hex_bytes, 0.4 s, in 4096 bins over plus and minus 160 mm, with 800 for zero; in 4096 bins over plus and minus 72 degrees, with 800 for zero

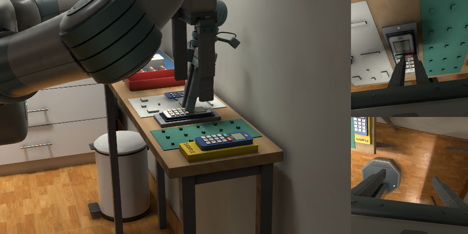R 22 301 1015, 0 100 0, 30 0 -95, 128. L 19 513 1520, -25 97 -7, 27 0 -96, 21. Camera 555, -1 34 94, 100 3 0

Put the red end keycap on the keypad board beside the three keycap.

80080080080080080000080680C812800800800D9D
